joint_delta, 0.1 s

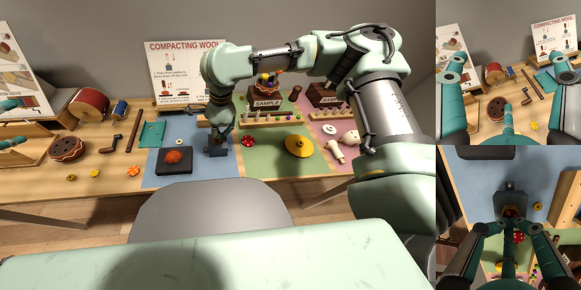R joints 100 21 -95 113 129 -101 153, 416 -40 102, 1 1 -100, 86 -51 1, 0, tips 0 -5 146, 5 4 146, -6 4 146. L joints 0 46 64 129 -124 99 -106, 382 480 272, 95 -24 -19, -16 -92 35, 142, tips 0 82 147, 71 -41 147, -71 -41 147. Torso joints 273. Base. Head -5 55. Camera 93 -5 498, 57 -5 -82, -9 -100 0

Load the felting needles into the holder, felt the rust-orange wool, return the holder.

R504499496493510500493500t500507497i492495496m508495496 L502502495498498498502500 T499 B500500500
